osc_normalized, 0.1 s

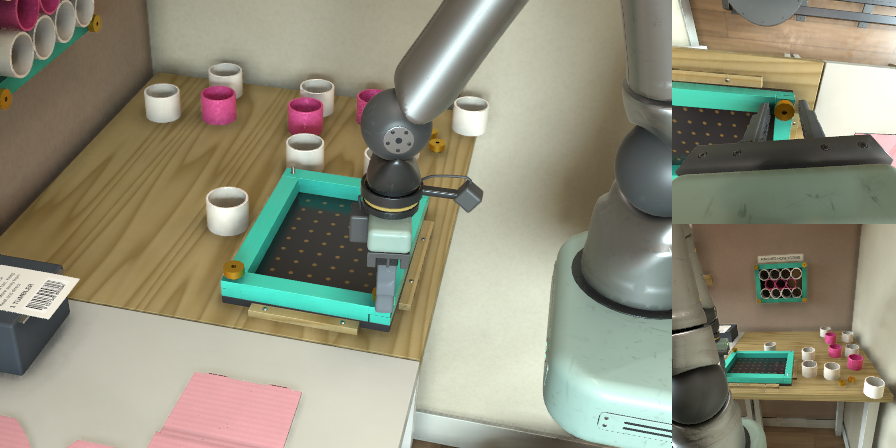R 341 119 51, 0 0 -100, -17 99 0, 37. Camera 203 1015 747, 18 -81 -55, -97 -23 3

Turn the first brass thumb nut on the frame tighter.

[0.002, 0.003, 0.000, 0.000, 0.000, 0.000, 0.67]
